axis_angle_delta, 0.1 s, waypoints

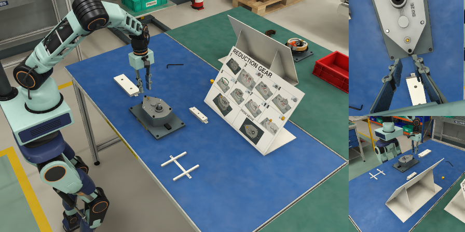R 467 -42 110, 0 -5 -100, -100 -5 0, 28. Base. Camera -127 -1152 1057, 42 61 -67, 82 -57 -1

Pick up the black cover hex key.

position: 5.6 4.6 0.0; rotation: -0.71 -0.11 0.70 16.9; gripper: 7.4
base: 0.0 0.0 0.0
